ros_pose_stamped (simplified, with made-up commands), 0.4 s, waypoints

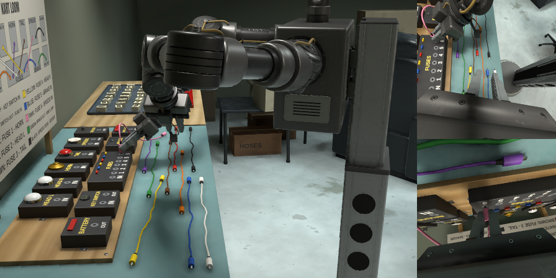R 600 145 70, 68 37 -63, -48 87 0, 12. L 380 257 180, 8 -64 -76, -99 -12 0, 23. Base. Camera -104 1410 536, 31 -90 -30, -95 -32 -1
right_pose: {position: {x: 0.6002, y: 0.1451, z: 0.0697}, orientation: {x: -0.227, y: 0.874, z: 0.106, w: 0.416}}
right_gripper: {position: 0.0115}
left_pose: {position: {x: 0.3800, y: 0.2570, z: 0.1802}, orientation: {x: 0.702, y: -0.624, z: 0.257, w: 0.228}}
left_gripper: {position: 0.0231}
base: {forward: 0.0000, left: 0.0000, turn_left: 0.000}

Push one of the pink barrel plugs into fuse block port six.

right_pose: {position: {x: 0.6001, y: 0.1453, z: 0.0521}, orientation: {x: -0.228, y: 0.876, z: 0.106, w: 0.413}}
right_gripper: {position: 0.0000}
left_pose: {position: {x: 0.3806, y: 0.2574, z: 0.1796}, orientation: {x: 0.702, y: -0.624, z: 0.257, w: 0.229}}
